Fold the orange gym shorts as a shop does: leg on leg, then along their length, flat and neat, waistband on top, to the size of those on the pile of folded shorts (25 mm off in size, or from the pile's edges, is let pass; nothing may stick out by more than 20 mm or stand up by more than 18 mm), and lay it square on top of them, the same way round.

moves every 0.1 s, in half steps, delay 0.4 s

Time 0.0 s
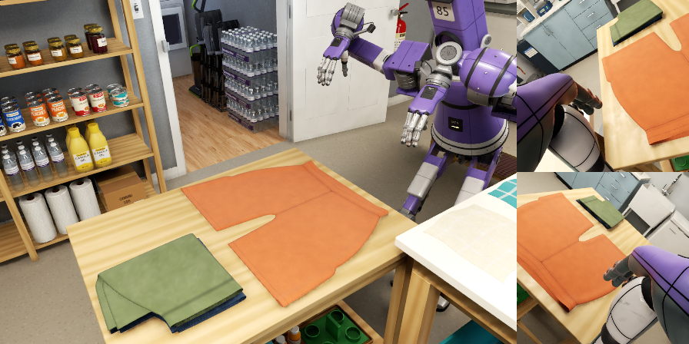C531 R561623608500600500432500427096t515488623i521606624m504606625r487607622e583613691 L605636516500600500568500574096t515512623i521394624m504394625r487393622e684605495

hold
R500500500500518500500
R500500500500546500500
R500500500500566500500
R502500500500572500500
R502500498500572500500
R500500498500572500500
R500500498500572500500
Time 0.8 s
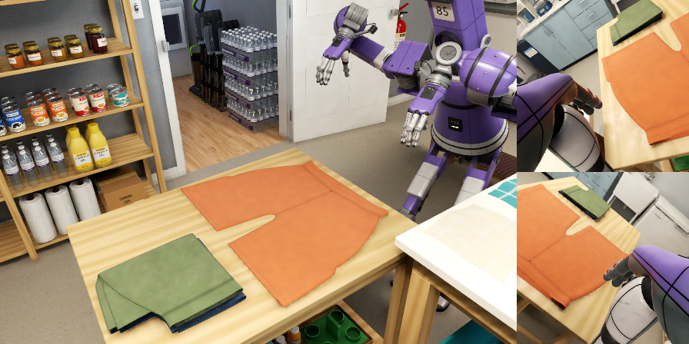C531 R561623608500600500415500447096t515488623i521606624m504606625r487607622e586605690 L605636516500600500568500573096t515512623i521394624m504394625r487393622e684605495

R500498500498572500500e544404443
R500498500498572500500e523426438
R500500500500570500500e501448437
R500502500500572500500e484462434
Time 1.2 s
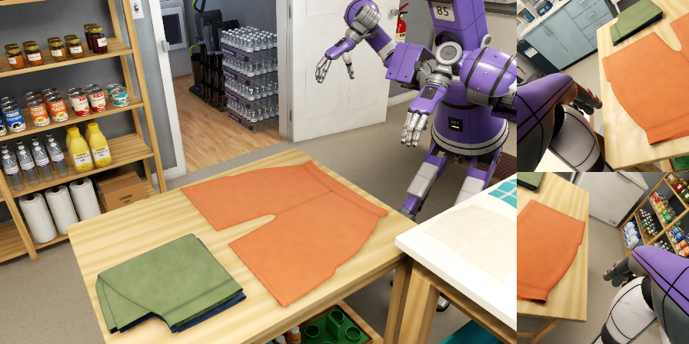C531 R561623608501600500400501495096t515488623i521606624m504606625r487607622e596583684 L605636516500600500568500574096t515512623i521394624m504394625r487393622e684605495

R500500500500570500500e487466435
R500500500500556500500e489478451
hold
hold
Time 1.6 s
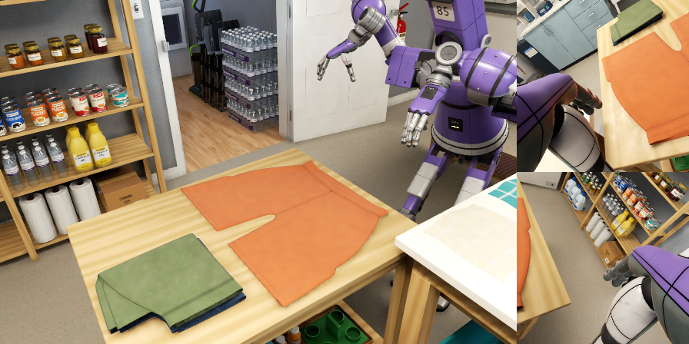C531 R561623608500600500410501545096t515488623i521606624m504606625r487607622e598571671 L605636516500600500568500574096t515512623i521394624m504394625r487393622e684605495

R500498500500500502500
hold
R500500500500500500500
hold
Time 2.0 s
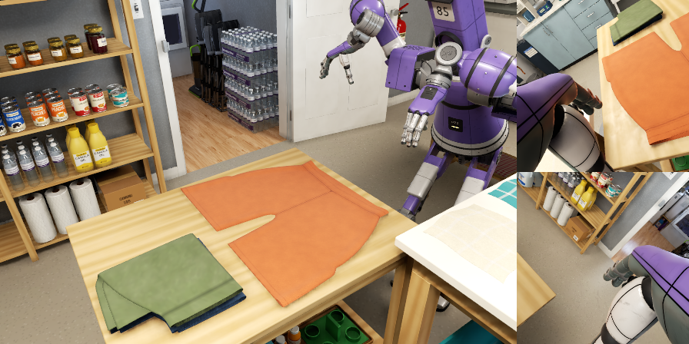C531 R561623608500600500424501565096t515488623i521606624m504606625r487607622e596568665 L605636516500600500568500574096t515512623i521394624m504394625r487393622e684605495

hold
R502504498495502497500
R505510493487504494500
R508516489476508489500e499512518
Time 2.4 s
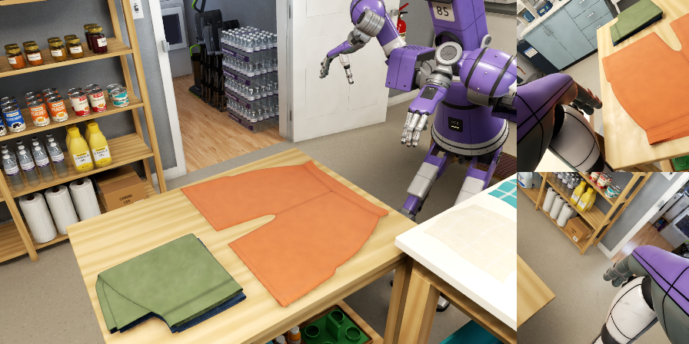C531 R561623608500600500424500565096t515488623i521606624m504606625r487607622e596568664 L605636516500600500568500573096t515512623i521394624m504394625r487393622e684605495

R512520484467512484500e500514526
R517520475459518480500e498520531
R521520467450522473500e495528537
R526516458443528468500e494534541
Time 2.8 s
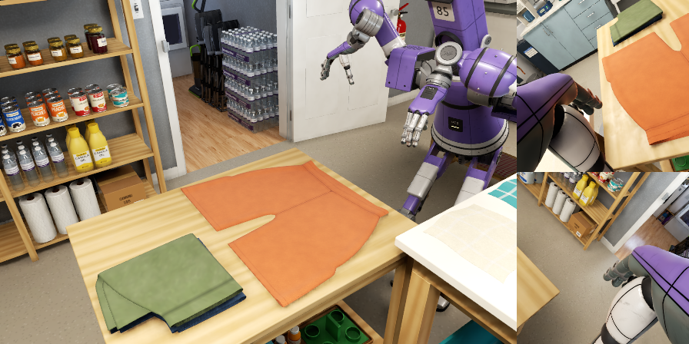C531 R562625606504600491427509567096t515488623i521606624m504606625r487607622e596569667 L605636516500600500568500574096t515512623i521394624m504394625r487393622e684605495

R529508449436534461500e492540546
R532494439427540454500e491548548
R530476431421544445500e487556548
R526456428420550435500e483564547
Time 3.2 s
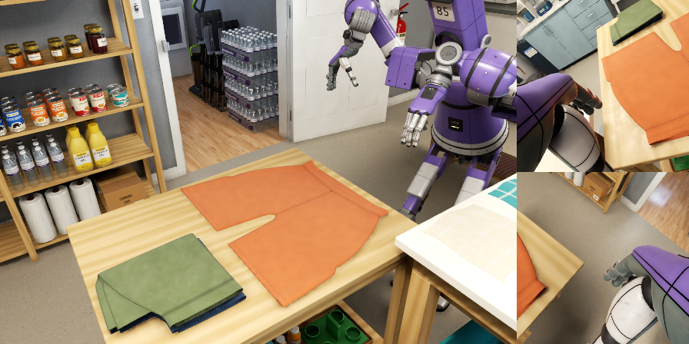C531 R567628598517589457442544568096t515488623i521606624m504606625r487607622e595574674 L605636516500600500568500573096t515512623i521394624m504394625r487393622e684605495

R516436429420554425500e480570541
R502416433418556411500e475578538
R486400443419556399500e472582532
R465394456423554386500
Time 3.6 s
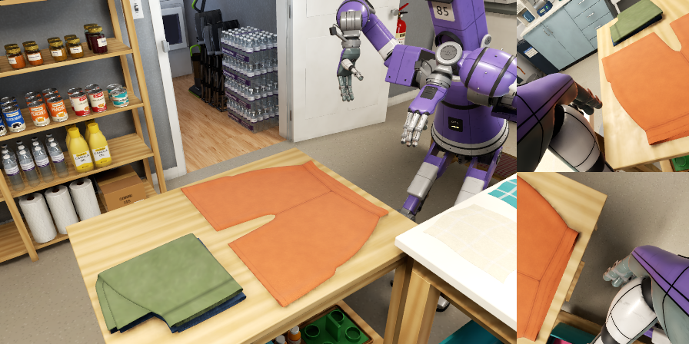C531 R573623583521545414486589543096t515488623i521606624m504606625r487607622e593585683 L605636516500600500568500573096t515512623i521394624m504394625r487393622e684605495

R447398469429550375500
R428414478436544364500
R415438484445536354500
R410468481454526349500
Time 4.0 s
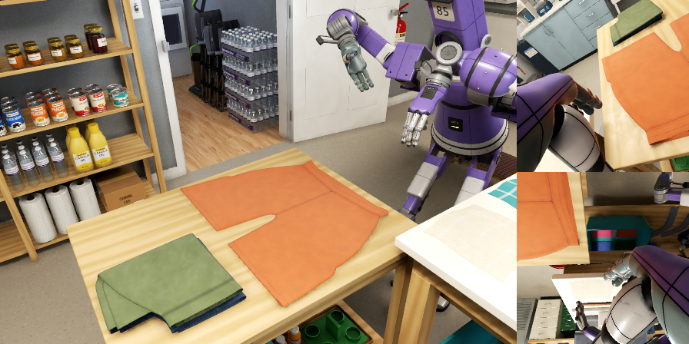C531 R570601571492485402556581483096t515488623i521606624m504606625r487607622e587600689 L605636516500600500568500573096t515512623i521394624m504394625r487393622e684605495

R413500472464520346500
R423534458474514344500
R442562446485510351500
R459576439495512363500e448546437 Le500500502
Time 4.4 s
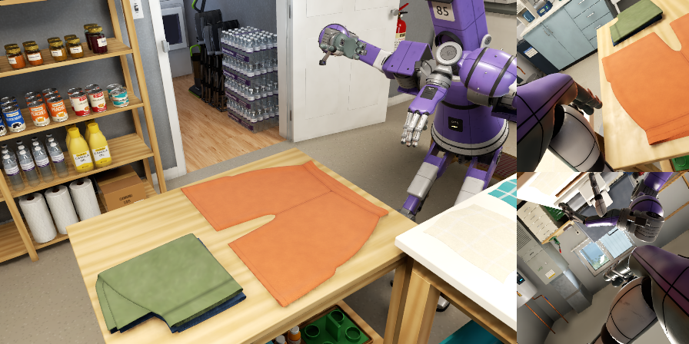C531 R552587567445482418584488446096t515488623i521606624m504606625r487607622e579616688 L605636516500600500568500573096t515512623i521394624m504394625r487393622e684605495

R470584444505516382500e455526438
R477580455514522403500e463514443
R480582471521526420500e470508446
R485576482525530436500e475500451
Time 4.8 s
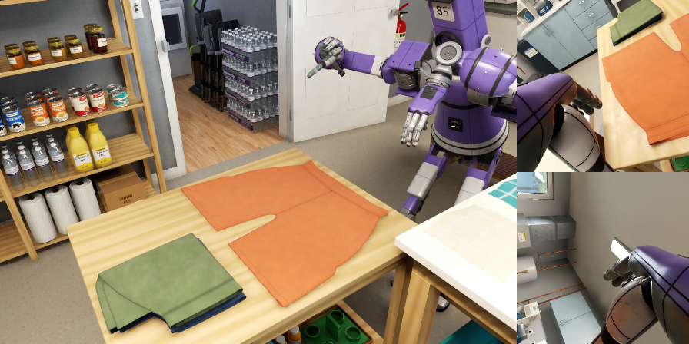C531 R539601558446535423523419447096t515488623i521606624m504606625r487607622e569628677 L605636516500600500568500574096t515512623i521394624m504394625r487393622e684605495

R493572491529530445500e477498455
R502566498531530451500e479494453
R509562505532530455500e481492454
R514554510533528461500e484488458
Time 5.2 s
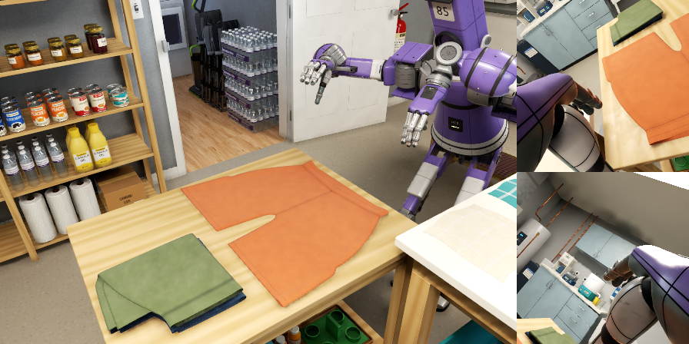C531 R536618551466571438465429438096t515488623i521606624m504606625r487607622e562630666 L605636516500600500568500574096t515512623i521394624m504394625r487393622e684605495

R516550516532528467500e486488460
R519538519531526473500e489486463
R521532521531524477500e491480463
R522524523530522482500
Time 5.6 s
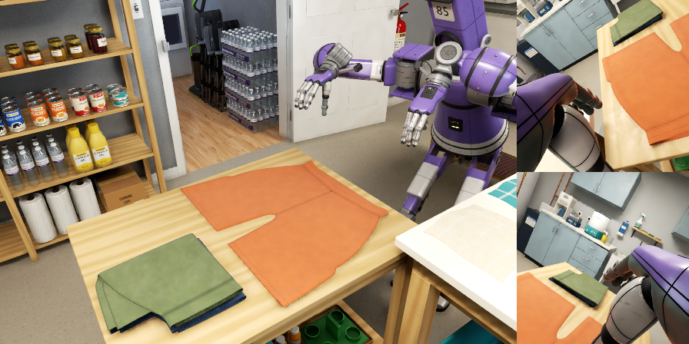C531 R538632552482590461434460437096t515488623i521606624m504606625r487607622e559628657 L605636516500600500568500574096t515512623i521394624m504394625r487393622e684605495

R518520524526520486500
R515514522523516489500
R513508520519514491500
R510506517515512494500
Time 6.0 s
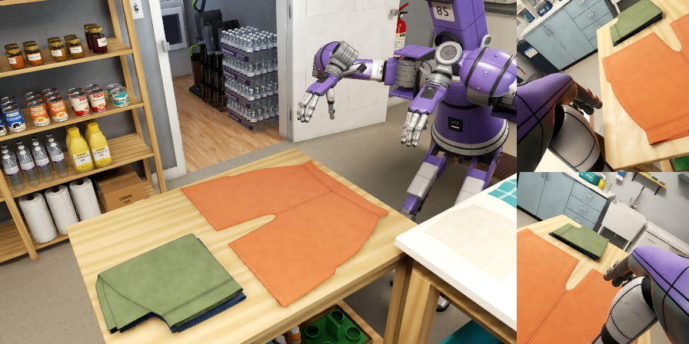C531 R543639558494598482419485444096t515488623i521606624m504606625r487607622e557625650 L605636516500600500568500574096t515512623i521394624m504394625r487393622e684605495

R508504513512508496500
R505502507508504499500e499490492
R503500504504502499500e500490498
hold
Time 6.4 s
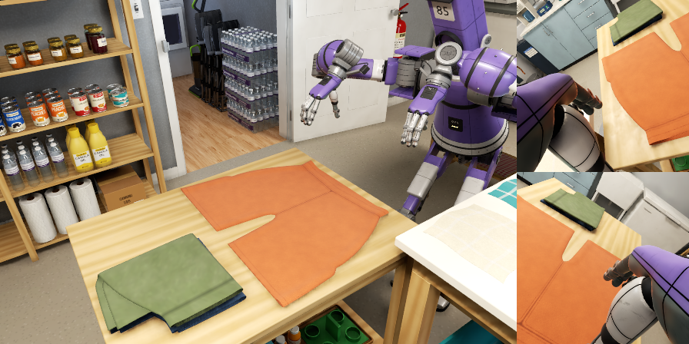C531 R546642562499600496412497452096t515488623i521606624m504606625r487607622e556623645 L605636516500600500568500574096t515512623i521394624m504394625r487393622e684605495

hold
hold
hold
B500499501
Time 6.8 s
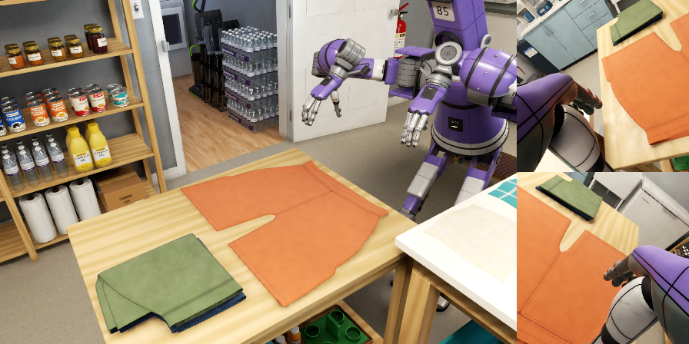C531 R546642564500600500411500454096t515488623i521606624m504606625r487607622e556622645 L605636516500600500568500574096t515512623i521394624m504394625r487393622e684605495

B500497502
B500494503
B500492504
B499491505
B499490507
B499488508
B500485509
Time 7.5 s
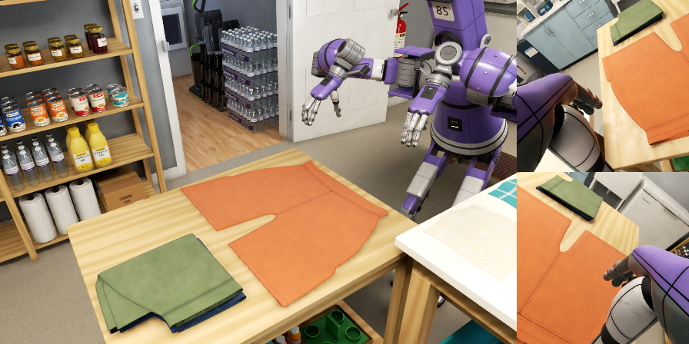C531 R546642564500600500412500453096t515488623i521606624m504606625r487607622e554622645 L605636517500600500567500574096t515512623i521394624m504394625r487393622e684605496

B500483509
B499482511
B499481512
B499479513
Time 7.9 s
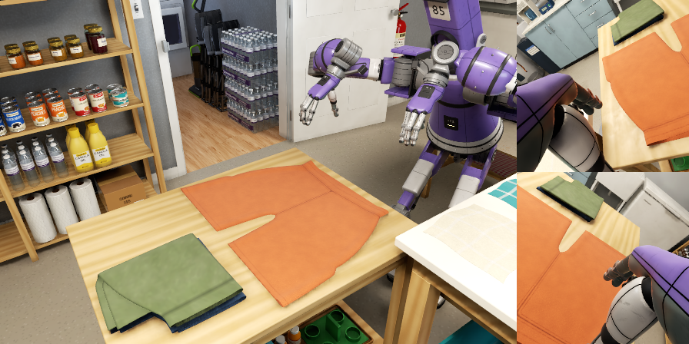C531 R544642564500600500412500452096t515488623i521606624m504606625r487607622e550622646 L604636519500600500566500575096t515512623i521394624m504394625r487393622e683605500

B499477514
B499475515
B499474516
B499472517
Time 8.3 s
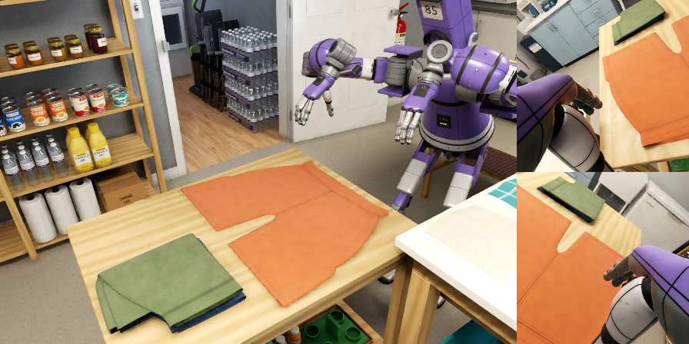C531 R540642565500600500414500449096t515488623i521606624m504606625r487607622e544622647 L601636521500600500563500577096t515512623i521394624m504394625r487393622e681605505

B499471517
B499469518
B499468519
B499467520
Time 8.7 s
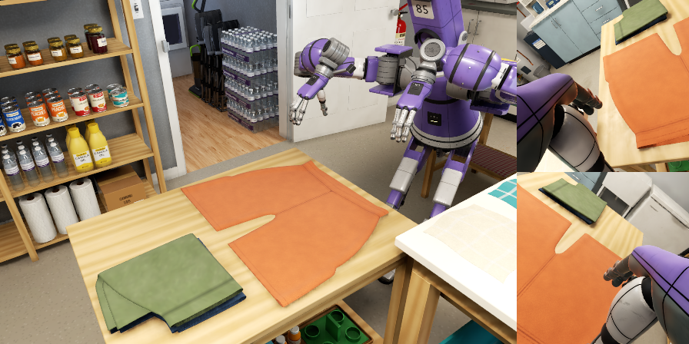C531 R535642566500600500416500445096t515488623i521606624m504606625r487607622e535622648 L598636525500600500560500580096t515512623i521394624m504394625r487393622e679605513

B499466521
B499464522
B499463522
B499463522
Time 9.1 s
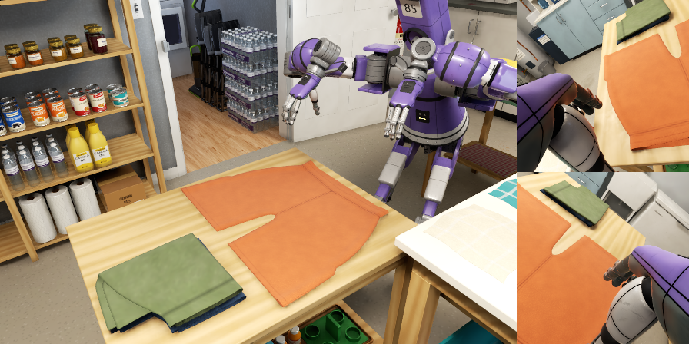C531 R528642568500600500419500441096t515488623i521606624m504606625r487607622e524622649 L594636530500600500556500583096t515512623i521394624m504394625r487393622e675605522

B499462523
B499461524
B499459525
B499458525
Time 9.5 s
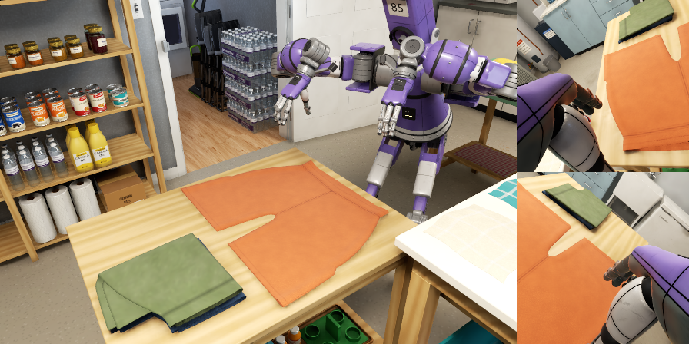C531 R521642568500600500423500436096t515488623i521606624m504606625r487607622e511622649 L588636535500600500551500586096t515512623i521394624m504394625r487393622e670605532

B499459524
R502500500 B499458525
B499457526
B499457526
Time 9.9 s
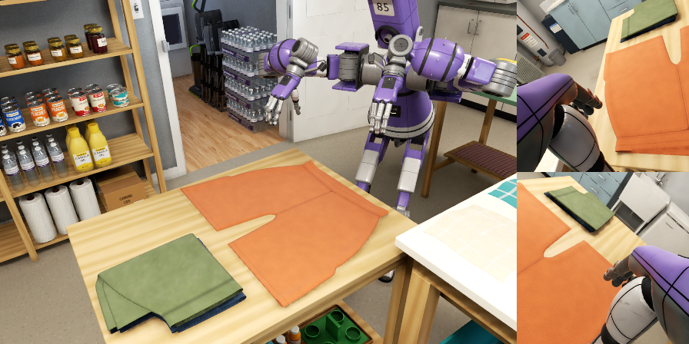C531 R513642568500600500428500431096t515488623i521606624m504606625r487607622e497622649 L582636540500600500544500590096t515512623i521394624m504394625r487393622e664605542

B499457526
B499457526
B499456527
B499456526
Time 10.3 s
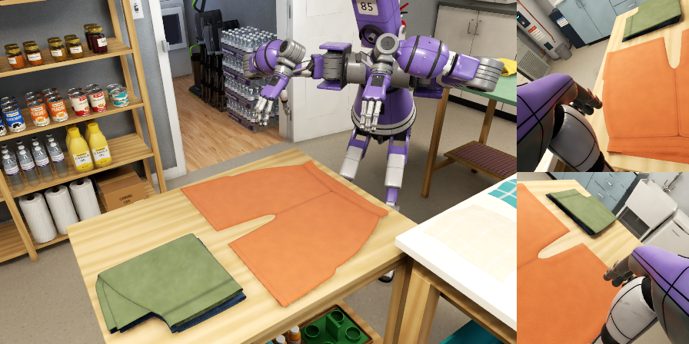C531 R504642568500600500433500426096t515488623i521606624m504606625r487607622e483622647 L575636544500600500538500593096t515512623i521394624m504394625r487393622e656605553

B499456527
B499457526
B499456527
B499456526
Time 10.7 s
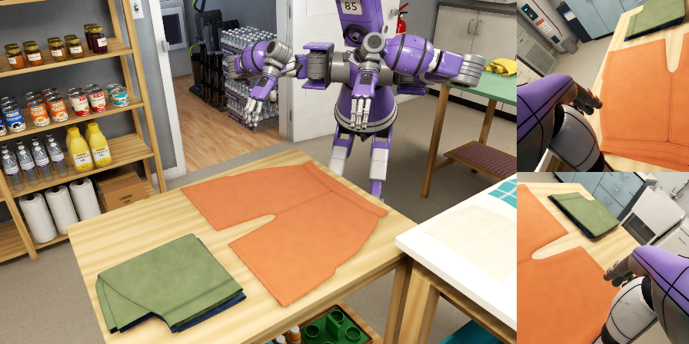C531 R495642567500600500439500421096t515488623i521606624m504606625r487607622e468622644 L568636549500600500531500595096t515512623i521394624m504394625r487393622e648605564

B499457526
B499458526
B499458525
B499458525
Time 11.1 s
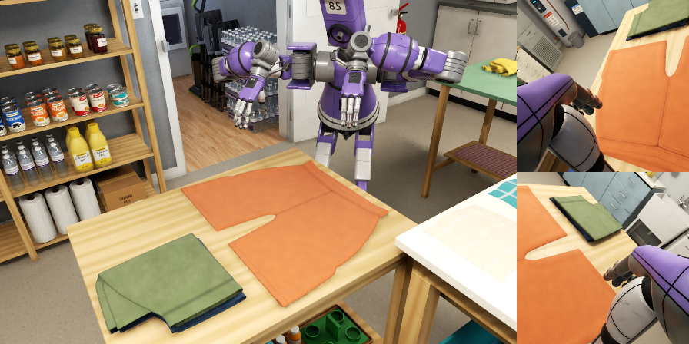C531 R486642565500600500445500417096t515488623i521606624m504606625r487607622e453622640 L561636553500600500524500597096t515512623i521394624m504394625r487393622e639605573

B499459524
B499461524
B499461524
B499462523
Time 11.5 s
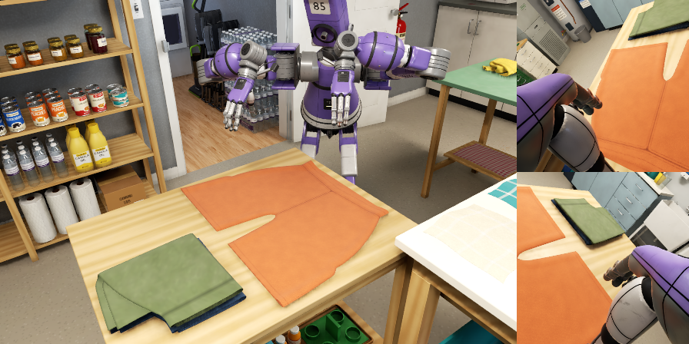C531 R478642563500600500451500413096t515488623i521606624m504606625r487607622e439622635 L553636556500600500516500599096t515512623i521394624m504394625r487393622e630605582

B499463522
B499463522
B499465521
B499467520
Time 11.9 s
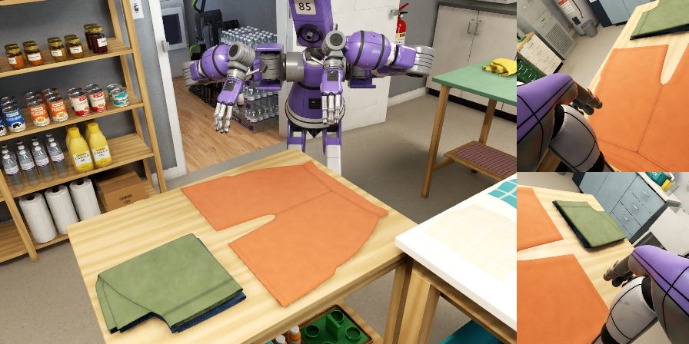C531 R470642561500600500457500410096t515488623i521606624m504606625r487607622e427622630 L545636558500600500510500600096t515512623i521394624m504394625r487393622e621605590

B499468520
B499469519
B499469518
B499471517
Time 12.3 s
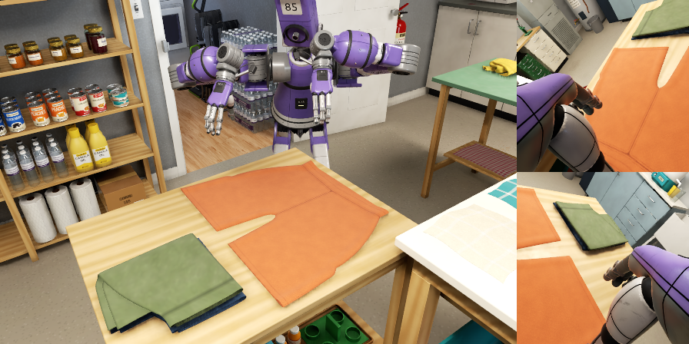C531 R463642558500600500463500407096t515488623i521606624m504606625r487607622e416622625 L538636560500600500504500600096t515512623i521394624m504394625r487393622e612605596

B499473516
B499475516
B499476515
B499478513
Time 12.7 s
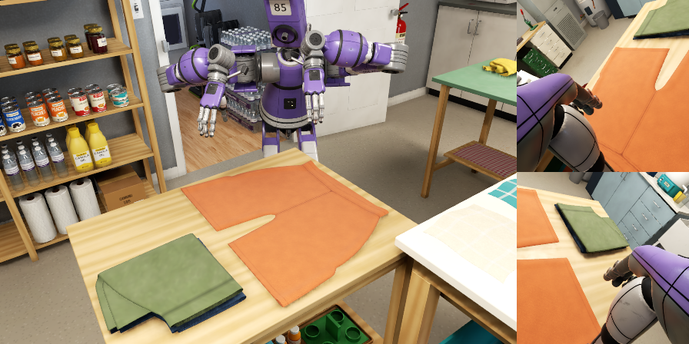C531 R457642555500600500468500405096t515488623i521606624m504606625r487607622e407622619 L532636561500600500498500600096t515512623i521394624m504394625r487393622e604605601

B499479512
B499481511
B499483511
B499485509
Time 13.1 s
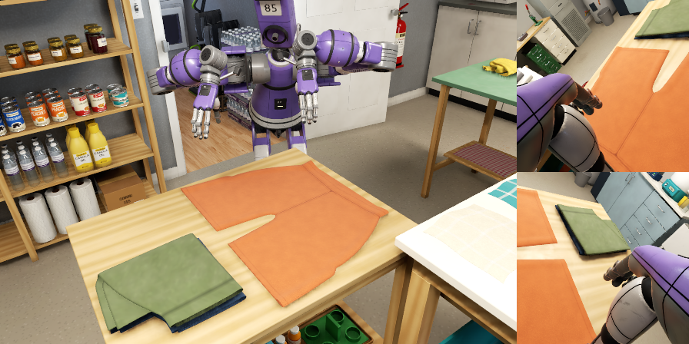C531 R453642552500600500472500404096t515488623i521606624m504606625r487607622e400622615 L528636562500600500494500600096t515512623i521394624m504394625r487393622e597605605

B500486509
B500488507
B500490506
B499492505
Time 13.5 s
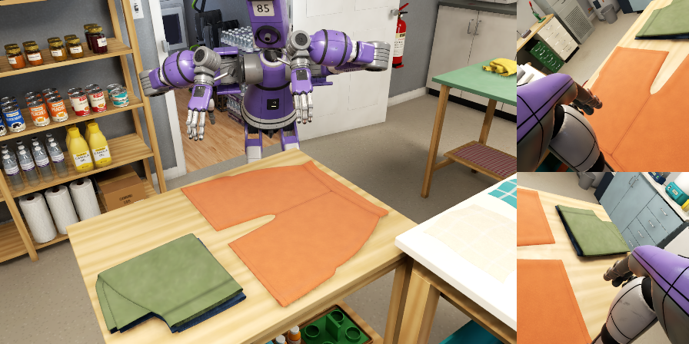C531 R450642551500600500475500403096t515488623i521606624m504606625r487607622e395622611 L524636563500600500491500600096t515512623i521394624m504394625r487393622e593605607

B499494504
B500495503
hold
hold
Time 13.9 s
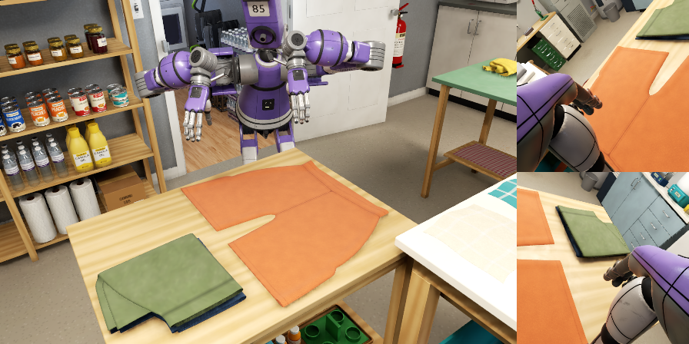C531 R448642549500600500477500403096t515488623i521606624m504606625r487607622e392622609 L522636562500600500489500599096t515512623i521394624m504394625r487393622e590605608

hold
hold
hold
hold
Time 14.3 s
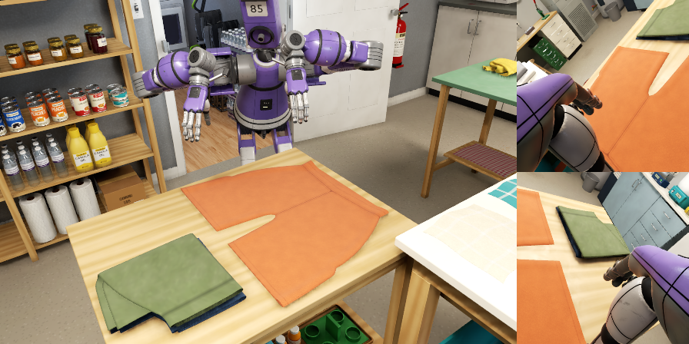C531 R447642549500600500478500403096t515488623i521606624m504606625r487607622e391622608 L521636562500600500488500599096t515512623i521394624m504394625r487393622e589605609

hold
hold
hold
B501497503
